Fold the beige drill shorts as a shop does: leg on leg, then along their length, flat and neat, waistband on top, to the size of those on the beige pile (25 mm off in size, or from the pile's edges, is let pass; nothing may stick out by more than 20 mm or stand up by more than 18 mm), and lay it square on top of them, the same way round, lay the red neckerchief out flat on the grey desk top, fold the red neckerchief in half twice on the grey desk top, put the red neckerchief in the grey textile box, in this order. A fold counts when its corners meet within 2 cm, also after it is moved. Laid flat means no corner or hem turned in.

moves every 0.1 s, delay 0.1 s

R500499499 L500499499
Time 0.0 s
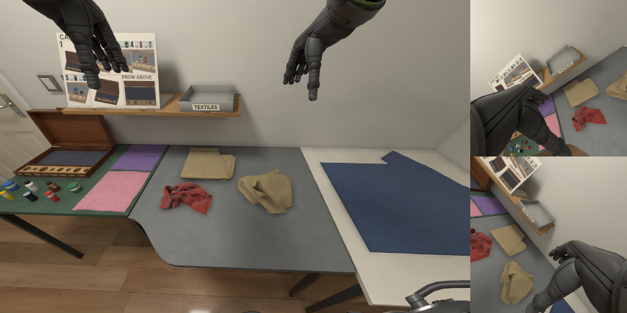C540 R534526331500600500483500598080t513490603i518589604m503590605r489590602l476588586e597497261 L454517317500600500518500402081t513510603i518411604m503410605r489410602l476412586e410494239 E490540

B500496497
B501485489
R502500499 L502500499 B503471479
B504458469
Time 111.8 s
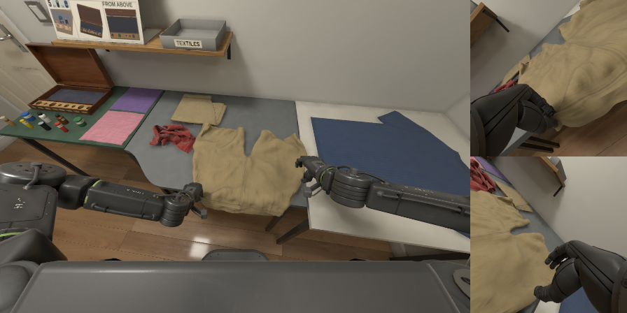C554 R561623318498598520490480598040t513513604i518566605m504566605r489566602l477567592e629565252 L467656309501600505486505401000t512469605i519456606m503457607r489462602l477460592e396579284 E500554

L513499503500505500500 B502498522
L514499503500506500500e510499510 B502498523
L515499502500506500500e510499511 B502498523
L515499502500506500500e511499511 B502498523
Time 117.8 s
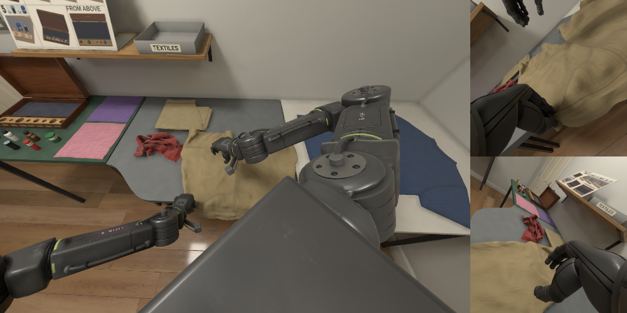C555 R489623335486598513428480567040t513513604i518566605m504566605r489566602l477567592e584565330 L460656297500600505497505400000t512469605i519456606m503457607r489462602l477460592e399580239 E459554

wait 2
R511497509500501500500
R523495519500502499500
R534493527500503499500
R538493529499503499500
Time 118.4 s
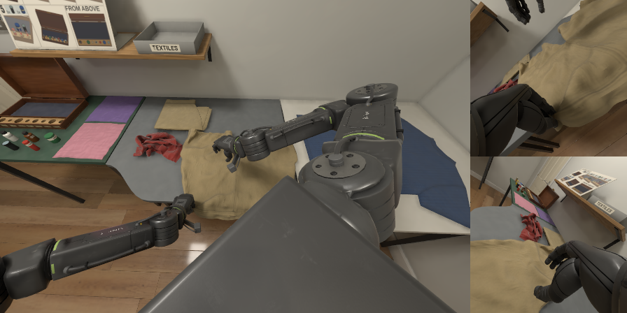C555 R494622339486598513429481568040t513513604i518566605m504566605r489566602l477567592e590559326 L461656297500600505497505400000t512469605i519456606m503457607r489462602l477460592e400580239 E459554

R541494531499504499500
R544494533499505499500
R547495534500505499500
R550495534499505499500
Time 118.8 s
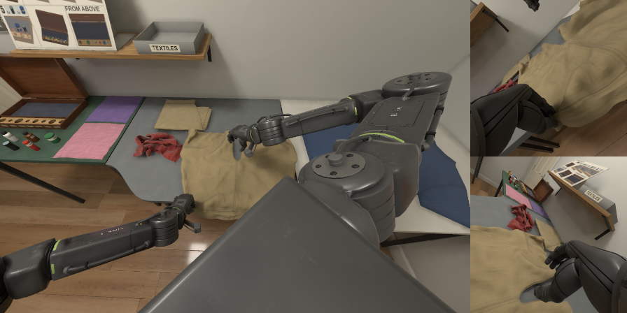C555 R506620349488598513432482571040t513513604i518566605m504566605r489566602l477567592e597551319 L460656297500600505497505400000t512469605i519456606m503457607r489462602l477460592e399580239 E459554

R552497534499506499500
R553497533499506499500
R554498532499507499500
R555499530499507498500
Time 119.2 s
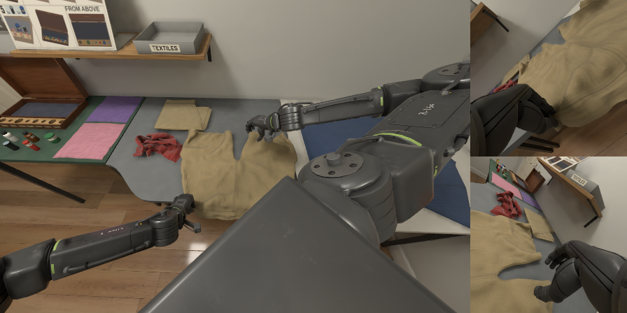C555 R524619361489599512437484576040t513513604i518566605m504566605r489566602l477567592e603542311 L460656297500600505497505400000t512469605i519456606m503457607r489462602l477460592e399580239 E459554

R555501529499507498500
R555502527499507498500
R554503526499508499500
R553505524499508499500
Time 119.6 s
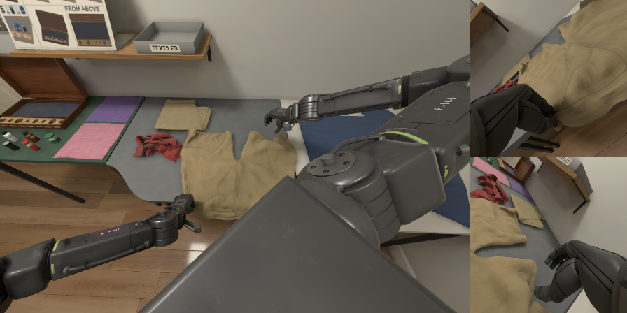C555 R546620373492599511444487582040t513513604i518566605m504566605r489566602l477567592e603533307 L460656297500600505497505400000t512469605i519456606m503457607r489462602l477460592e399580239 E459554

R550506522499508499500
R548507519499507498500
R545507517499507498500
R540506515499506499500
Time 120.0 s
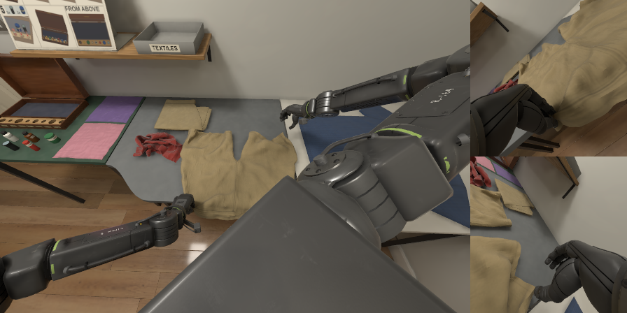C555 R562622380494599510450489586040t513513604i518566605m504566605r489566602l477567592e601530308 L460656297500600505497505400000t512469605i519456606m503457607r489462602l477460592e399580239 E459554

R526503509500504499500
R513501504
hold
hold
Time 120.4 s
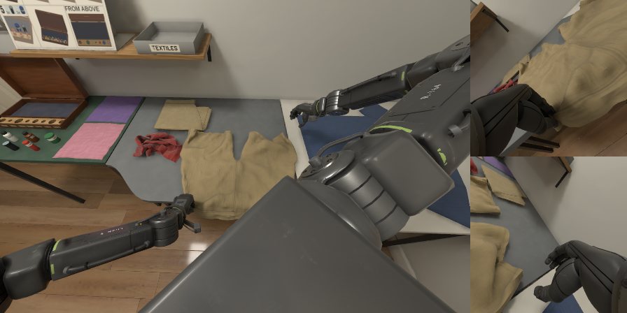C555 R573624385495599509455490589040t513513604i518566605m504566605r489566602l477567592e599529311 L460656297500600505497505400000t512469605i519456606m503457607r489462602l477460592e399580239 E459554

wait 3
R499499498
hold
R499499497
hold
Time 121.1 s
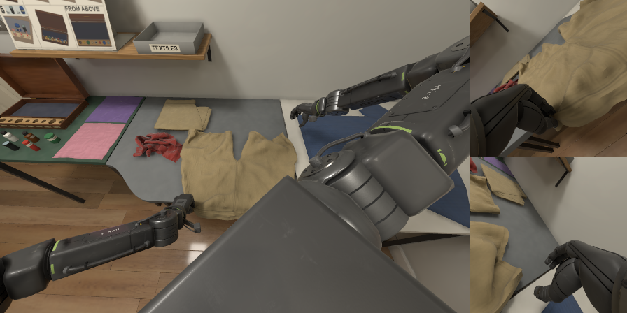C555 R573624385496599509455490589040t513513604i518566605m504566605r489566602l477567592e599529311 L460656297500600505497505400000t512469605i519456606m503457607r489462602l477460592e399580239 E459554

hold
hold
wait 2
Re502503499
Re504505497
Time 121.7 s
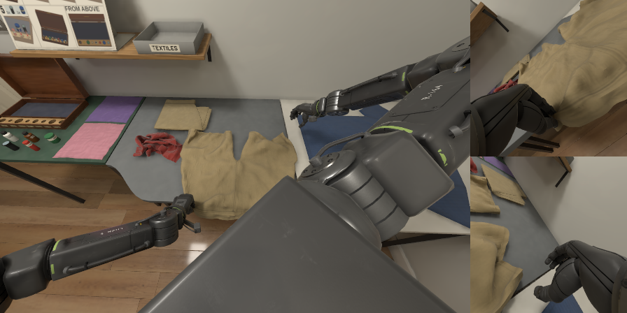C555 R573624384496599509455490589040t513513604i518566605m504566605r489566602l477567592e599529310 L460656297500600505497505400000t512469605i519456606m503457607r489462602l477460592e399580239 E459554

hold
R500499499e504506497
Re503505498
hold
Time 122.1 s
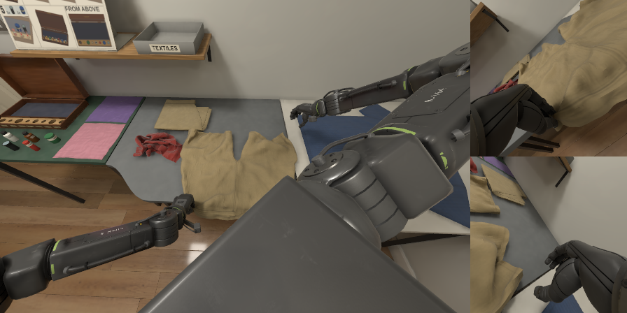C555 R573624384496599509455490589040t513513604i518566605m504566605r489566602l477567592e600531309 L460656297500600505497505400000t512469605i519456606m503457607r489462602l477460592e399580239 E459554

Re503505498
hold
Re505506495
hold
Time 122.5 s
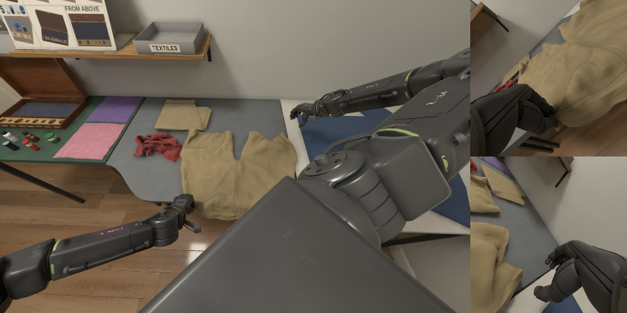C555 R573624385496599509455490589040t513513604i518566605m504566605r489566602l477567592e602532308 L460656297500600505497505400000t512469605i519456606m503457607r489462602l477460592e399580239 E459554

Re505508496
Re505509496
Re507511493
Re509516491
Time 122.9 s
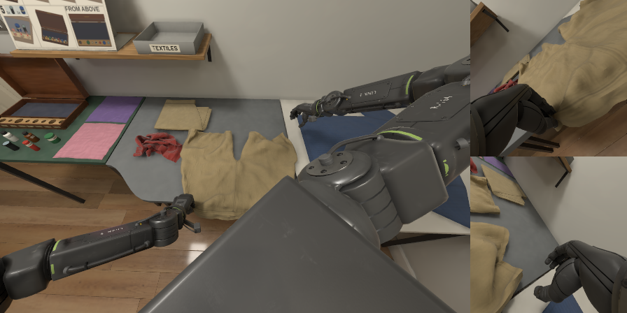C555 R573624385496599509455490589040t513513604i518566605m504566605r489566602l477567592e603534307 L460656297500600505497505400000t512469605i519456606m503457607r489462602l477460592e399580239 E459554

Re510518489
hold
hold
hold
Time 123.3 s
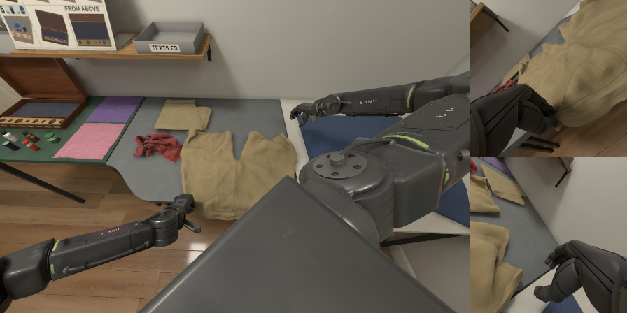C555 R573624385495599509455490589040t513513604i518566605m504566605r489566602l477567592e606539303 L460656297500600505497505400000t512469605i519456606m503457607r489462602l477460592e399580239 E459554

hold
L500499499
Re501504499
R500498498
Re502507496 L500499499e498502501
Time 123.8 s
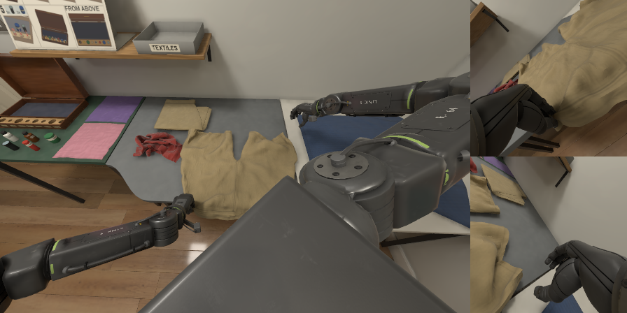C555 R573624384496599509455490589040t513513604i518566605m504566605r489566602l477567592e607540303 L460655297500600505497505400000t512469605i519456606m503457607r489462602l477460592e399580239 E459554

Re501508495 Le497504501
Re501511494 Le496506502
Re502513493 L500498499e495506502
Re502515492 Le495507502
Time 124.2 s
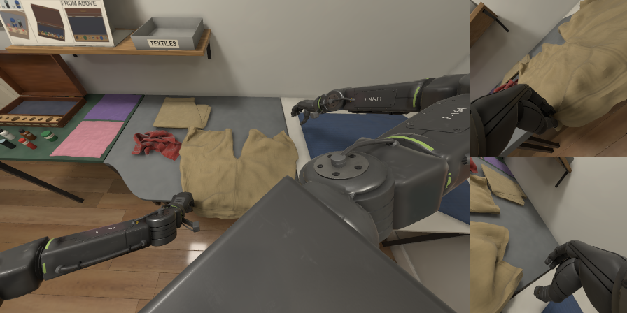C555 R573619384496599509455490589040t513513604i518566605m504566605r489566602l477567592e607537301 L460651297500600505497505400000t512469605i519456606m503457607r489462602l477460592e398577239 E459554

Re502517492 Le495507502
Re502518492 Le496508502
Re502518492 Le496508502
Re502519492 Le496507502
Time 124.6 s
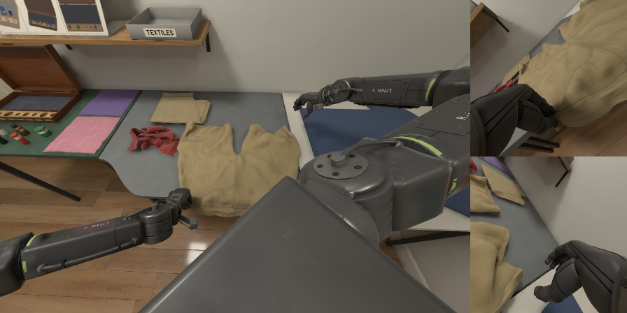C555 R573611384496599509455490589040t513513604i518566605m504566605r489566602l477567592e608534298 L460642297500600505497505400000t512469605i519456606m503457607r489462602l477460592e396571240 E459554

Re501518493 Le497507501
Re501517494 L500500499e497506501
R500499499e501515496 Le498505501
Re501513497 Le499505501
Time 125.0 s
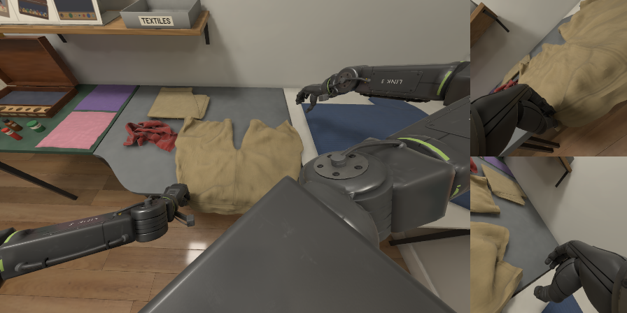C555 R573602384496599509455490589040t513513604i518566605m504566605r489566602l477567592e608532295 L460634298500600505497505400000t512469605i519456606m503457607r489462602l477460592e395565240 E459554

R500500499e500509498 L500500499e499503501
Re500506499
hold
hold
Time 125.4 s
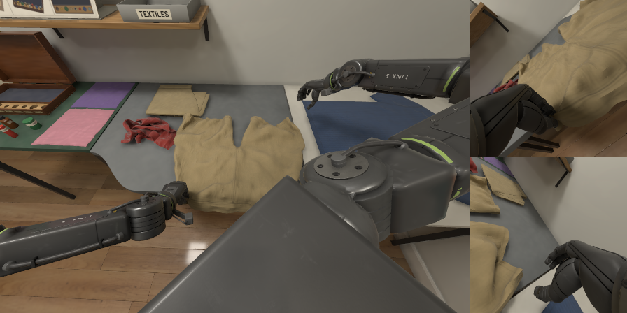C555 R573599385496599509455490589040t513513604i518566605m504566605r489566602l477567592e608532294 L460630298500600505497505400000t512469605i519456606m503457607r489462602l477460592e395563240 E459554

hold
hold
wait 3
R502500498502496502500
R505502497505492503500
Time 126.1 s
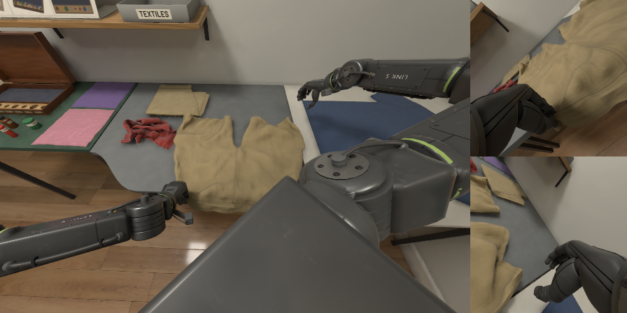C555 R573599385496599509455490589040t513513604i518566605m504566605r489566602l477567592e608532294 L460630298500600505497505400000t512469605i519456606m503457607r489462602l477460592e395563240 E459554

R507504497507488505500
R507506497508485506500
R506508497508483506500
R504509497508482507500
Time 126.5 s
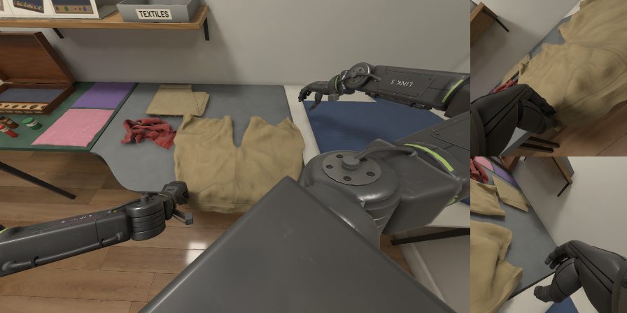C555 R575600384489598515445481582040t513513604i518566605m504566605r489566602l477567592e612541291 L460630298500600505497505400000t512469605i519456606m503457607r489462602l477460592e395563240 E459554

R503511498508482507500
R502512498507481507500
R502514499507480506500
R501515499506480506500e493530513
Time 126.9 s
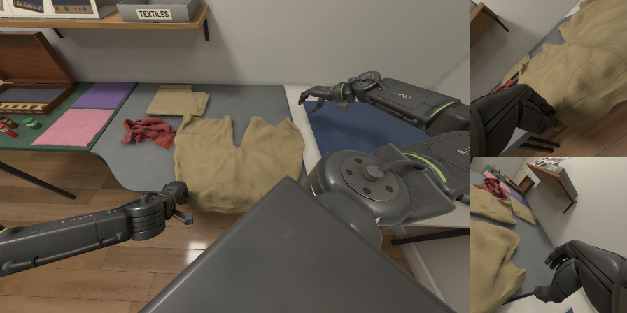C555 R576604384477595520431469566040t513513604i518566605m504566605r489566602l477567592e613555290 L460630298500600505497505400000t512469605i519456606m503457607r489462602l477460592e394563240 E459554

R500516499505480506500
R499517500504481506500
R496518501503481506500
R494518501503482506500
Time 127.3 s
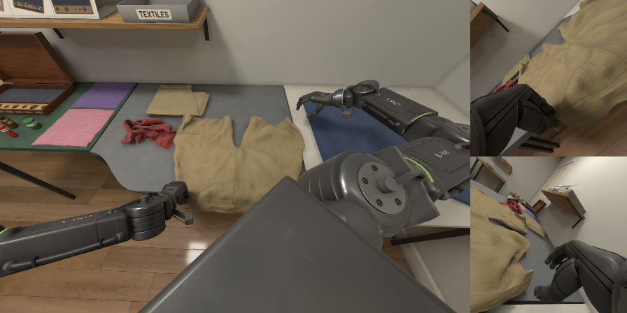C555 R575610384464591519420460545040t513513604i518566605m504566605r489566602l477567592e610565295 L460631298500600505497505400000t512469605i519456606m503457607r489462602l477460592e394563240 E459554

R492518501502483505500
R492516501502486504500
R495510501501491502500
hold
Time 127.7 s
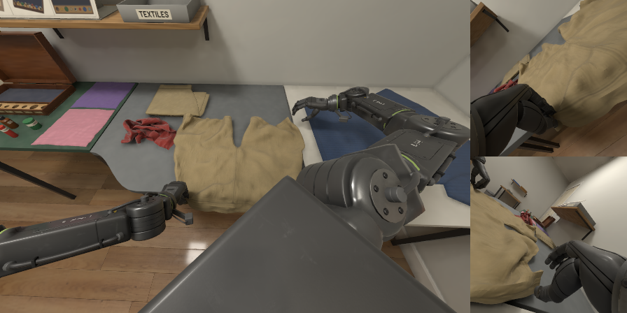C555 R572618385454588513416452525040t513513604i518566605m504566605r489566602l477567592e604567307 L460631297500600505497505400000t512469605i519456606m503457607r489462602l477460592e394563240 E459554

hold
hold
hold
R495504502
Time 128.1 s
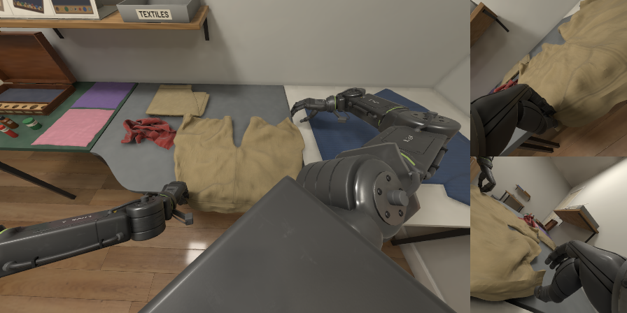C555 R572618385454588512415452523040t513513604i518566605m504566605r489566602l477567592e603567308 L460631297500600505497505400000t512469605i519456606m503457607r489462602l477460592e394563240 E459554

R491508505501499500500
R490511505e489481521
R491513504e485472527
R492517501
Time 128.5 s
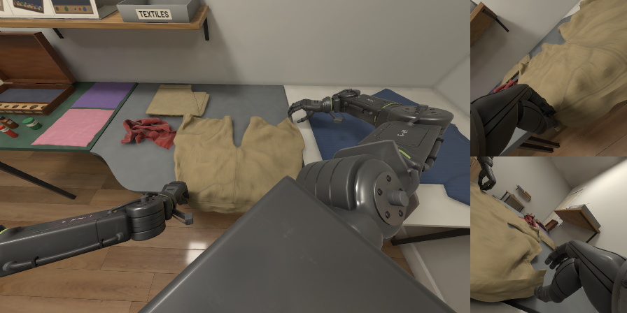C555 R570621387453588512415452522040t513513604i518566605m504566605r489566602l477567592e601565312 L460631297500600505497505400000t512469605i519456606m503457607r489462602l477460592e394563240 E459554

R493519500
R496514499
R498507499
hold
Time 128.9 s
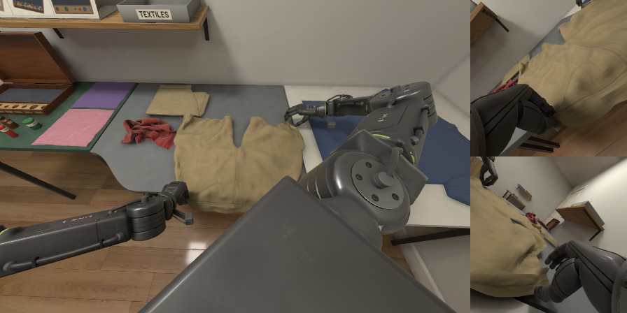C555 R568628387453588512415452522040t513513604i518566605m504566605r489566602l477567592e596558320 L460631297500600505497505400000t512469605i519456606m503457607r489462602l477460592e395563240 E459554

hold
hold
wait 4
R499497498t500505500i500496500m500496500r500496500l500496500
Rm500495500r500495500l500495500
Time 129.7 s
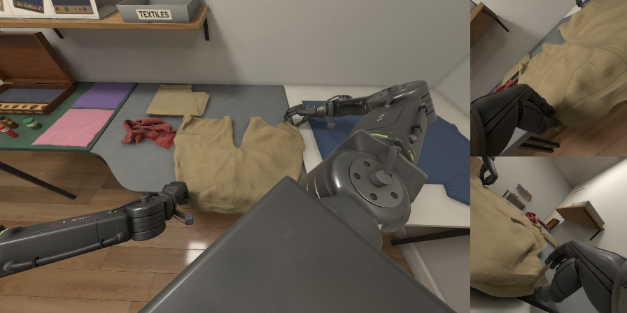C555 R568628387454588512415452522040t513513604i518566605m504566605r489566602l477567592e595558321 L460631297500600505497505400000t512469605i519456606m503457607r489462602l477460592e395563240 E459554

Rt500505500i500495500m500495500r500495500l500495500
Rt500504500i500496500m500495500r500495500l500495500
Rt500504500i500496500m500495500r500495500l500495500
Rt500504500i500496500m500495500r500495500l500495500
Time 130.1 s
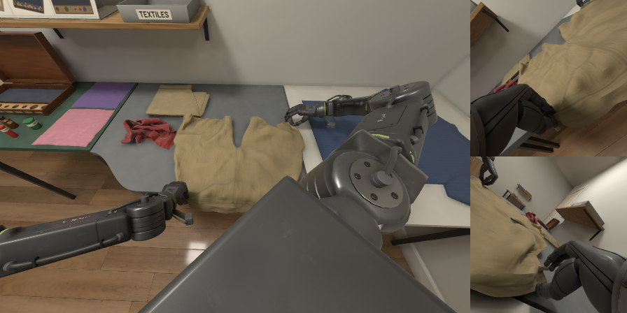C555 R567627387453588512415452522029t513518604i518561605m504560605r489560602l477561592e595558321 L460631297500600505497505400000t512469605i519456606m503457607r489462602l477460592e395563240 E459554

Rt500504500i500496500m500495500r500495500l500495500
R500499498t500504500i500496500m500495500r500495500l500495500
Rt500504500i500496500m500495500r500495500l500495500
Rt500504500i500496500m500495500r500495500l500495500
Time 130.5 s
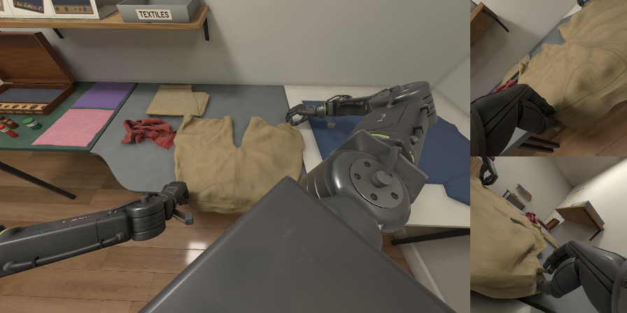C555 R567628387453588512415452522019t513523604i518556605m504553605r489554602l476555592e595558321 L460631297500600505497505400000t512469605i519456606m503457607r489462602l477460592e395563240 E459554

Rt500504500i500496500m500495500r500495500l500495500
Rt500504500i500496500m500495500r500495500l501495500
Rt500504500i500496500m500495500r500495500l501494500
Rt500504500i500496500m500495500r500495500l500495500
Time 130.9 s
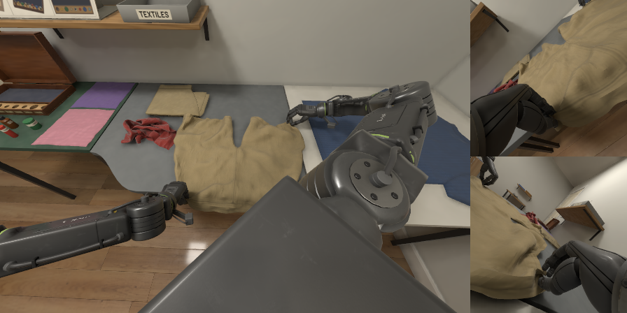C555 R568628387453588512415452522009t513527604i518551605m504547605r489547602l477548592e595558321 L460631297500600505497505400000t512469605i519456606m503457607r489462602l477460592e395563240 E459554

Rt500505500i500496500m500495500r500494500l500495500
Rt500505500i500496500m500494500r500494500l500495500
Rt500505500i500495500
Rt500505500i500495500
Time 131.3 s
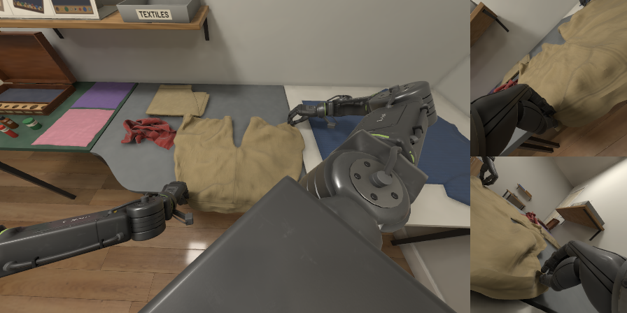C555 R568628387453588512415452522000t513533605i518546605m504541606r489540603l476542592e595558321 L460631297500600505497505400000t512469605i519456606m503457607r489462602l477460592e395563240 E459554

Rt500506500i500494499m500498499
Rt500507499i499493498
Rt501514495i499492497m500496498
Rt503528488i498486494m501492496
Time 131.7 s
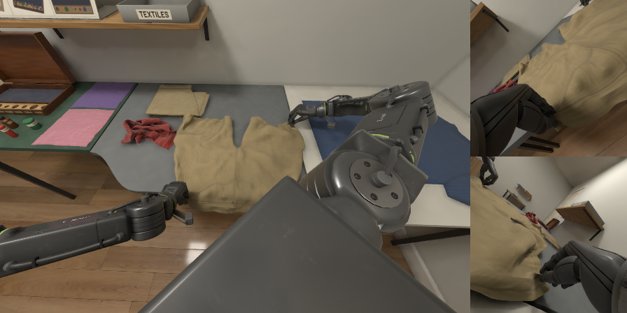C555 R568628387453588512415452522000t513535606i518542605m503539606r489538602l477540592e595558321 L460631297500600505497505400000t512469605i519456606m503457607r489462602l477460592e395563240 E459554

Rt505538478i497480489m501489493
Ri497479489
R500496499500501500500t506533480
R501489499499504500500t506531481
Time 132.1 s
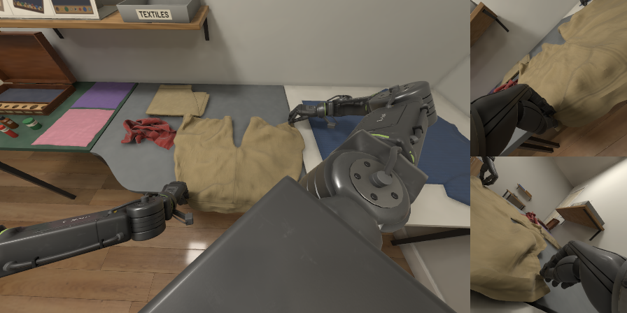C555 R568628387454588512415452522000t512543603i518541605m503539606r489538602l477540592e595558320 L460631297500600505497505400000t512469605i519456606m503457607r489462602l477460592e395563240 E459554

R503482500500507500500
R504476500500509500500e520496477
R504473501500510500500
R504471501500511500500
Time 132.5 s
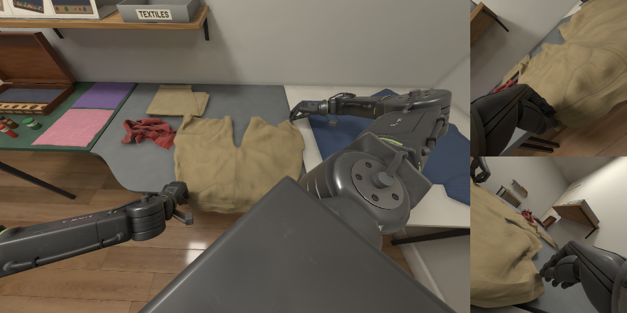C555 R568623388454588515417452528000t512543603i518541605m504539606r489538602l477540592e600558314 L460631297500600505497505400000t512469605i519456606m503457607r489462602l477460592e394563240 E459554

R504470502500511500500
R505470501500511500500t501496501i499500500m500500499r500501500l500501500
R505472501501510500500t501494501i499501500m500503499r500504500l500504500
R504474501501510500500m500502500
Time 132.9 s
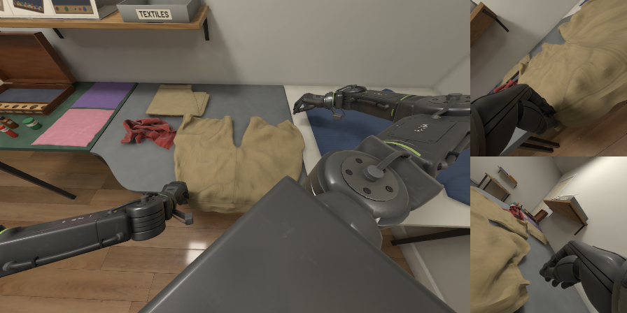C555 R570613389457588520421453539000t512542604i518542605m504540606r489538602l477540592e606555306 L460631297500600505497505400000t512469605i519456606m503457607r489462602l477460592e395563240 E459554

R503479501501508501500t501501499i500496499m500501500
R502487500t501504498i500494499m499500500
Rt500500499i500497499m499501500
R500498499500500500500t500498500i500498499
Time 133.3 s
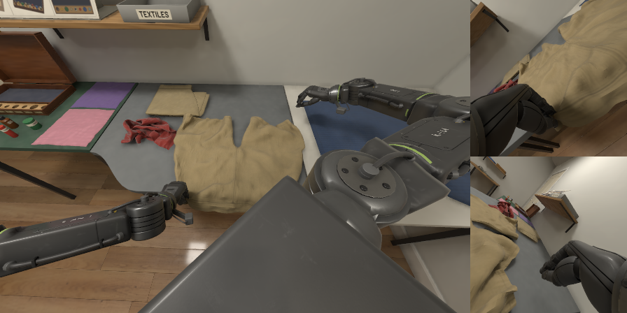C555 R572605390459588525426452546000t512540603i519543606m503541605r489542602l477544592e609553301 L460631298500600505497505400000t512469605i519456606m503457607r489462602l477460592e395563240 E459554

Rt500498500
hold
Rt500500499
hold
Rt500501499
Rt500502499
R499499498499501499500t500501500i501501501m499502501l500501500
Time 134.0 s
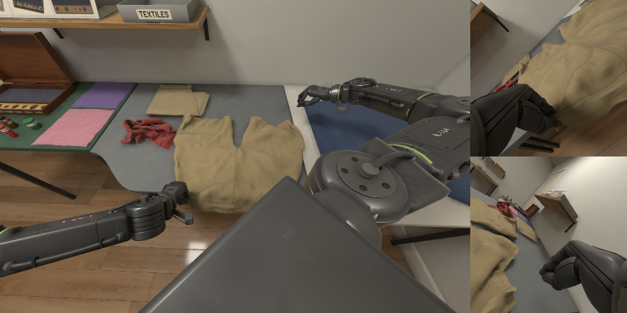C555 R571605390459588525425452546000t511538602i519541605m503541605r489542602l477544592e609553301 L460631298500600505497505400000t512469605i519456606m503457607r489462602l477460592e394563240 E459554

R497502497497505496500t500493501i501508502m499509502r500507501l499507501
R496506496495509493500t499480502i501519503m499519503r499517501l499517501
R495509495493512490500t500473501i502525502m499524501r500519500l500519500
R494511495492514489500i500517500m500517499r501517499l501516499
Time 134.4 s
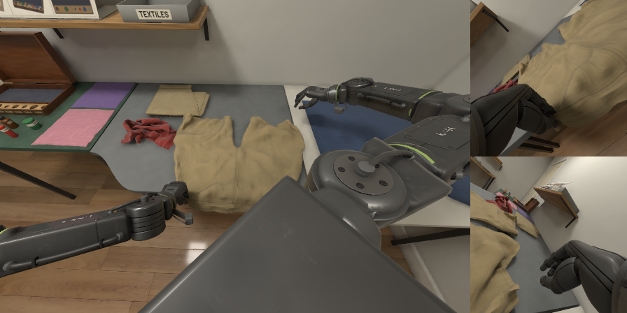C555 R571608389468592523427460555024t511521604i521559608m501558607r488557603l476559593e609549299 L460631298500600505497505400000t512469605i519456606m503457607r489462602l477460592e394563240 E459554

R494513495491514489500i498510498m501509499r501510499l501510499
R494514495491514489500m502503499
R494516496491514490500t501499500i498501498
R495517496491514491500
